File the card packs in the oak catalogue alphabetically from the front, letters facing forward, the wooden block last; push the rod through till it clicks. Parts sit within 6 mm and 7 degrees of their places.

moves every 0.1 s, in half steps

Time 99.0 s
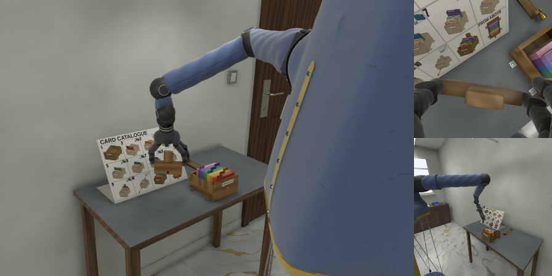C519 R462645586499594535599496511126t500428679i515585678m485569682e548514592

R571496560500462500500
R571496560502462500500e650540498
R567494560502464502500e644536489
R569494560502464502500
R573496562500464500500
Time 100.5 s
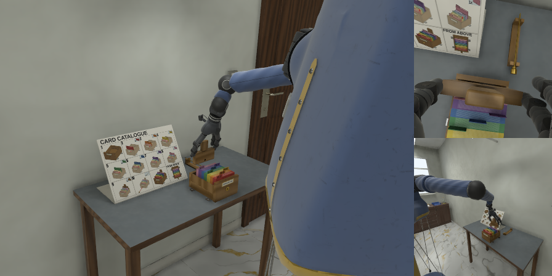C519 R499645623476593526566496575126t500428679i515585678m485569682e624533580

hold
hold
hold
R501496496
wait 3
R498500500505498495500
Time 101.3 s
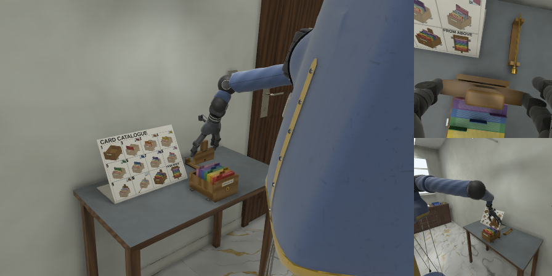C519 R499645623476593527566496575126t500428679i515585678m485569682e624533581

R498506502510498489500
R496512499510500487500
R498516498508500491500
R500520498505500495500
R502522498503500496500e474484512
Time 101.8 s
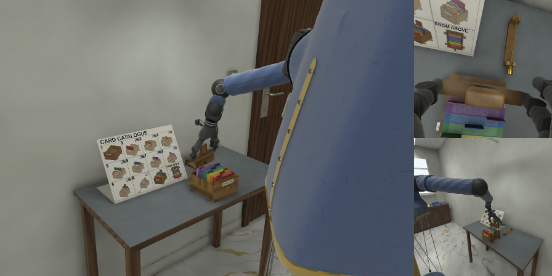C519 R499650623483593533565486575126t500428679i515585678m485569682e616530584

R503526496503500496500e467474515
R503530494e461464516
R501528494502500498500e465472515
R501522494e474486510
R497512493e485494508
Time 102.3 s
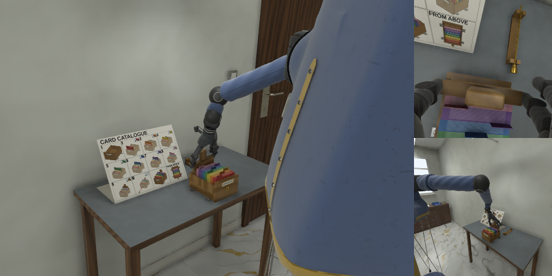C519 R499659623485593534565483574126t500428679i515585678m485569682e608523587

R497508491497500504500e489498502
R501506496495500507500e502492500
R508508503490500511500
R512512504490500513500e517492495
R512518504490500513500e507490497
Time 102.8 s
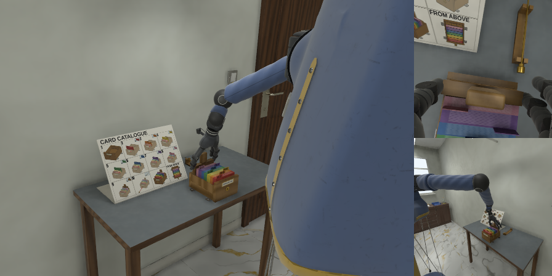C519 R499663623478594528566493575126t500429680i515585678m485570682e610522587

R510522504e491484505
R506524501497500506500e476482508
R502518500
R502514498
R500506500
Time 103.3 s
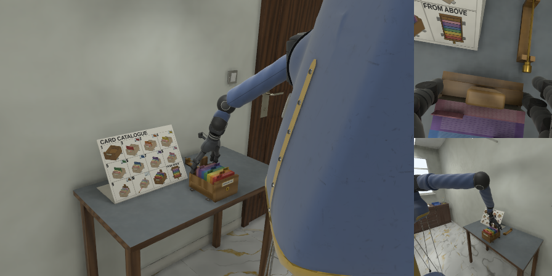C519 R500669624475594525566497575126t500429680i515585678m485570682e607518588

R502504498
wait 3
R502498498t500512502m500481502
Rt500504502i500502500m500492502
Rt500492500i500504500m500506500
Rt500482498i500505501m500513498
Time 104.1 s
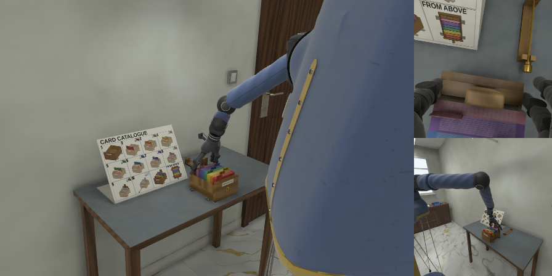C519 R500669624475593525566497575130t500426680i515587677m485571682e607518588

Rt500485498m500515497
Rt500491497m500515496
R501496496t500495498
hold
hold
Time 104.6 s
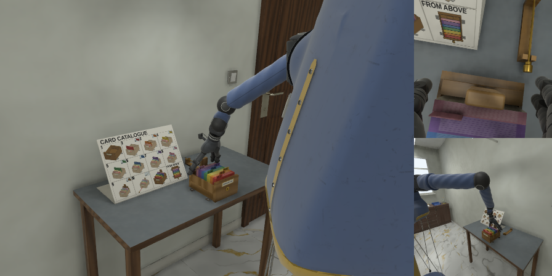C519 R500670624475593525566497575152t500409677i515590678m485590678e607518588

R502478498t500510500i500492500m500492500
R502462498t500512500i500488500m500488500
R503454496t500511500i500490499m500489500
R500452498t500508499i500491499m500489499e519498495
R500452498t500507500i500490500m500489500e519502493
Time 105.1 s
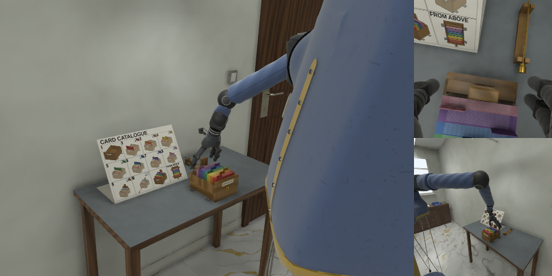C519 R500661624475593526566497575131t500422677i515576678m485575678e612517586

R500452500498504500500t500506500i500489500m500489500e513502494
R499454508494514499500t500506500i500489500m500488500e504502501
R501460516490528498500t500507500i500489500m500488500e487504504
R497470528486548500500t500507500i500489500m500488500e472508512
R496480536481564503500t500508500i500489500m500488500e461512514
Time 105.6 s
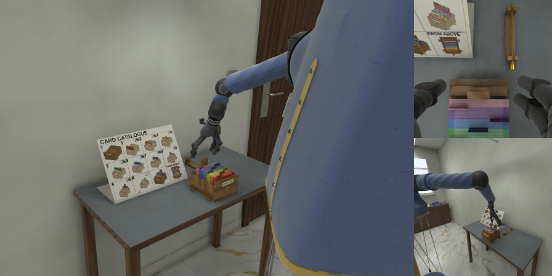C519 R500651627480595524580502560103t500433677i515559678m485557678e613518586

R496488540479572503500t500508500i500489500m500488498e448510518
R498492540481576503500t500509499i500488496m500488492e445510517
R497494542483576503500t500509500i500488492m500488487
R497494544483576503500t500509500i500488485m500488485
R497496542486576502500t500510499i500488486m500489490
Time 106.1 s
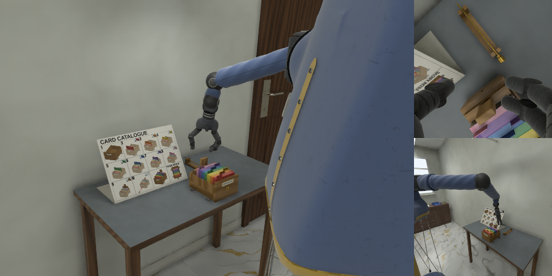C519 R499650639490598516599511495069t500446677i515540670m485536665e602520589

R496498540488578500500t500512492i500489491m500490495
R498502538490578500500t500512486i500491496m500498498
R498504536492578501500t500512484i500497498m500496499
R499508532494578501500t500511490i500497500m500498500
R497510530494578501500t500508495i500498500
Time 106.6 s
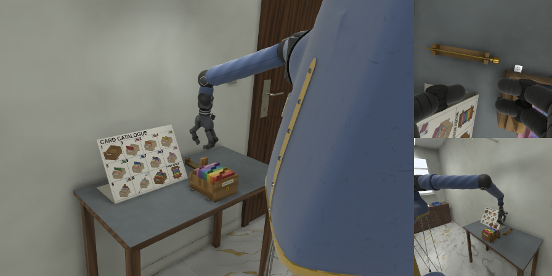C519 R498651649498599510575508435041t500464661i515528660m485528660e587520592

R500514526496576501500t500506499
R499518520500576500500t500496503i500497499m500497499
R503522517502578500500t500494501i500499500m500499500
R502524514502578502500t500502499
R506526511502578502500i500501500m500501500
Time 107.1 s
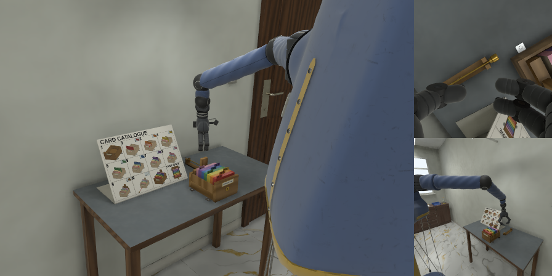C519 R497657655503600507514506401037t500466660i515526660m485526660e575521593

R505528507504578501500m500501500
R507530505506578501500
R508530503508578503500t500501500
R510528504506574503500e461506502
R508524503506564503500
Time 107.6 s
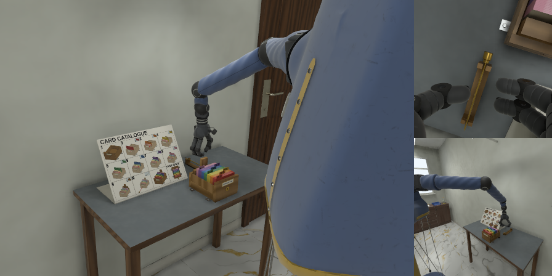C519 R499667657507600506441509420032t500471659i515526660m485526660e568522593

R501510504504540503500
R506502499502516500500
R503496496
hold
hold
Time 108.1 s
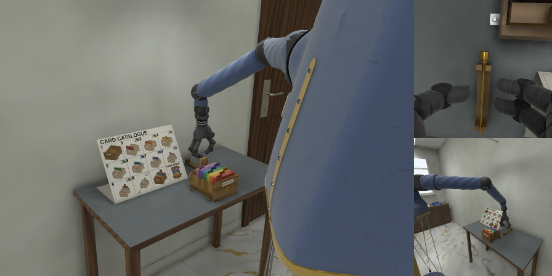C519 R499669658507599507427510433032t500472659i515526660m485526660e566523593

hold
hold
R502494498
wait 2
R503496496
hold
R498504502t500505500i500495500m500495500
